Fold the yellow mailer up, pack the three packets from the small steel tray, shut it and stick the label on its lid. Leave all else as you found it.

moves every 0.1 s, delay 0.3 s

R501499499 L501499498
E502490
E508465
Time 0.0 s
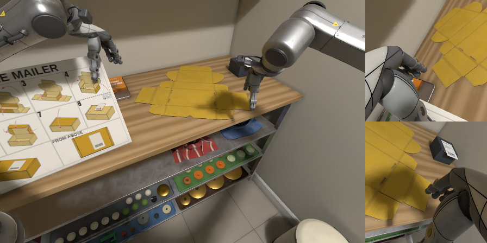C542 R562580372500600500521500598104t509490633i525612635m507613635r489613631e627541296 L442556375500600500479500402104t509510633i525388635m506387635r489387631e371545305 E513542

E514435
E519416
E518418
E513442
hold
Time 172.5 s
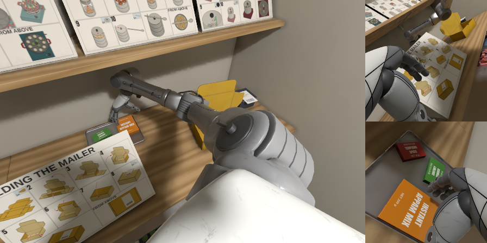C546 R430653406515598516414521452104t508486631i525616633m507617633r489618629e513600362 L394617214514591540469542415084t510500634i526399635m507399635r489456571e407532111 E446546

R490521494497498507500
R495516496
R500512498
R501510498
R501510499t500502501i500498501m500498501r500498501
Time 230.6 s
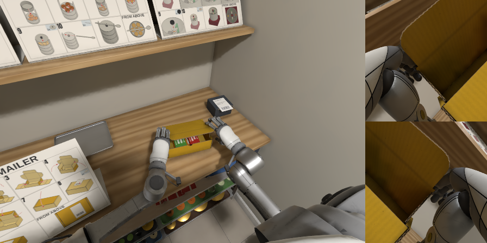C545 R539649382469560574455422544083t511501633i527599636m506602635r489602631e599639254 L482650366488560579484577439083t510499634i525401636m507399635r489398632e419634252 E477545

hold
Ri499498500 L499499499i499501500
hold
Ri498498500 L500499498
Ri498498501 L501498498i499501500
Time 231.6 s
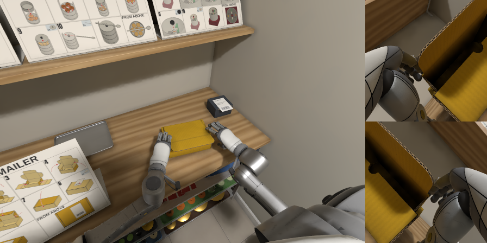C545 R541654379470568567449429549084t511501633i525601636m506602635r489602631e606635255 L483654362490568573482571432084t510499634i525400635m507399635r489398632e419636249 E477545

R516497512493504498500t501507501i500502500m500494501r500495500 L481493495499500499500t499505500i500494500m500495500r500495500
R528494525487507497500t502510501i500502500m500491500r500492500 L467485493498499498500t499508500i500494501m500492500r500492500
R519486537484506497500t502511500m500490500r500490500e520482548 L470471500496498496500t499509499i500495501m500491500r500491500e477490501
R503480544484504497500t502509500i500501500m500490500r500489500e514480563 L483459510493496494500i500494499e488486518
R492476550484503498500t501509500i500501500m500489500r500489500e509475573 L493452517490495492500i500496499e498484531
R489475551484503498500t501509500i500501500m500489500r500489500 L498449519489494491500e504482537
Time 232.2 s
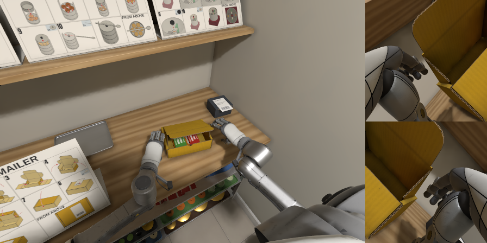C545 R548653386476576560451437560073t512509634i525603636m506594636r489595631e610633261 L474650361490570571484570430098t509506634i525392636m507392636r489391632e414635246 E477545

R487475547485501498500t500501499i500497500m500500499r500503500 L500447518489494491500e507479541
R487478541487499498500t500497500i500500499m500499500r500499500 L500447517489494491500e510476542
R487485531490495498500t500499500i500497500m500498500r500497500 L499447517488494490500e512474542
R488492521493490497500t500503500i500495500r500495500 L499450516489494491500e508468542
R488501511496485497500i500491500r500497500 L499468509493496495500e502476528
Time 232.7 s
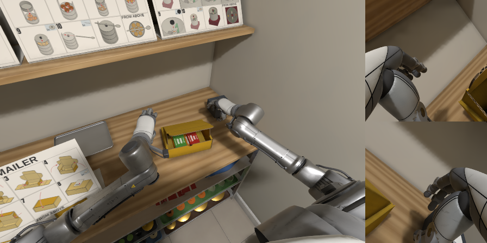C545 R544643410481591537451459577056t514520634i525602636m506583635r489585631e614619296 L471625369497582557501557418104t509510633i525388635m507388636r489387632e411626259 E477545

R488505504498482497500t501503500i500490500 Le500489512
R488508500498481497500t500502500i500490500r500499500 L499498498
R488508499498480498500i500489500 L499499498501500500500
R488509500499480498500i500489500e488481523
R488509500499480498500t500502500i500499500m500498500e481492521
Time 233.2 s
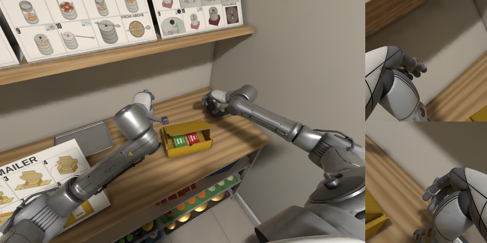C545 R538642418481595522432470567048t514521634i525592635m506579636r489580631e615600317 L471610374502589545512545411104t509510633i525388635m507388636r489387632e414615275 E477545

R487510500498480497500t501509499i500499500m500497499
R487509500498481497500t500501500i500497500m500500499
R487508500498481497500t500501500m500500499
R487508499498480497500t499495501m500502501
R486508500498480497500m500501501
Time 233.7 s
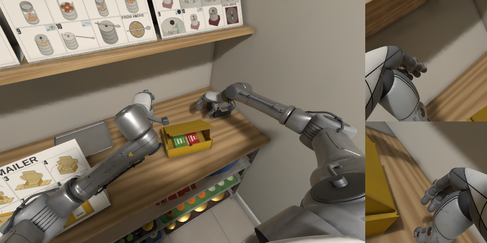C545 R532648419479597512412476540037t515527634i525583636m506577635r489580631e609591328 L471610374502589546512545412104t509510633i525388635m507388636r489387632e414615275 E477545

R485509500499481497500
R483508497499483498500
R480507494499485498500
R475506491499488498500
R471506489500491498500
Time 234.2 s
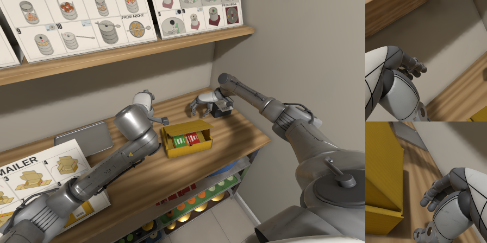C545 R525654419481598502402481508040t514523634i525579636m506579635r489579631e592592338 L471610374502589546512545412104t509510633i525388635m507388636r489387632e414615275 E477545

R469506487500493499500
R468506486500493500500
R467505486500493500500
R469505487500494500500
R481503491500496500500
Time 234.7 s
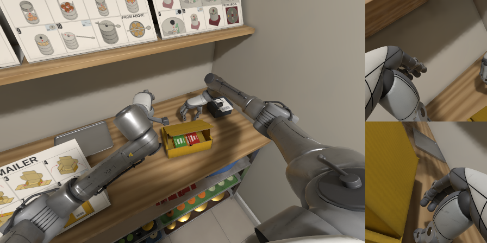C545 R511658414483598498402483489040t514523635i525579636m506579635r489579631e578593342 L471610374502589546512545412104t509510633i525388635m507388636r489387632e414615275 E477545

hold
hold
R500498498
hold
hold
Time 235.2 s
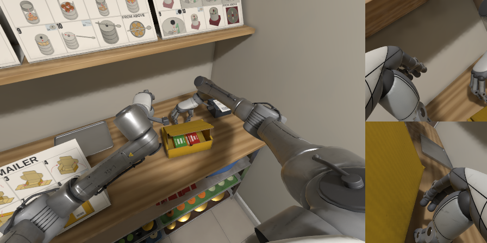C545 R501660410483598496403483482040t514523635i525579636m506579635r489579631e570595343 L472610374502589546512545412104t509510633i525388635m507388636r489387632e414615275 E477545

R499497497
Re499496503
L499499498
R500498498
hold
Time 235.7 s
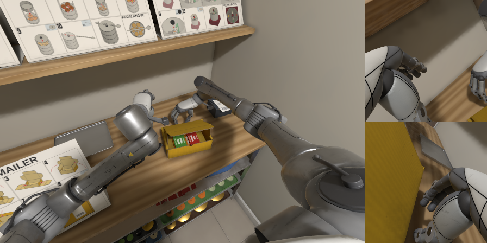C545 R501660410483598496403483482040t514523635i525579636m506579635r489579631e570595343 L472610374502589546512545412104t509510633i525388635m507388636r489387632e414615275 E477545

hold
R500498495 L519503500498502504500e502484515
R501498492 L539507501496503507500e515479526
R502499491 L548507503496502507500e529484526
R503500491500499500500 L547506505497502505500e535491520
R501498494 L544504507e536492517
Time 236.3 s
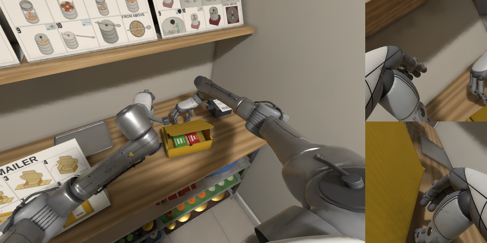C545 R501659409483598496403483482040t514523635i525579636m506579635r489579631e572594343 L474610374501589545510545411104t509510633i525388635m507388636r489387632e415613277 E477545

L541504507e535493514
L537507505e532495510
L533512500499501500500e523492509
L528517494498502500500e510488510
L522522489497503500500e501486509
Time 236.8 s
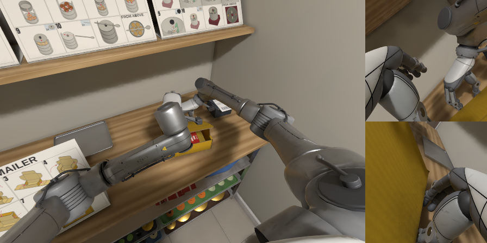C545 R501659407483598496403483481040t514523635i525579636m506579635r489579631e575595342 L497614378495591541505541409104t509510633i525388635m507388636r489387632e431607288 E477545

L516525488493507500500e496492505
L511528489489512500500e494497501
L509529490488514500500e493500499
L508530490489513500500
L507533489491511501500
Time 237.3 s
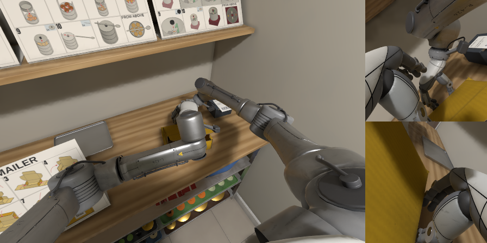C545 R501659407483598496403483481040t514523635i525579636m506579635r489579631e575595342 L512624376496593536499536407104t509510633i525388635m507388636r489387632e436603292 E477545

L506535490492508502500
L505534493492505504500
L503530495492503505500e510492507
L501518497494501504500t500502499
hold
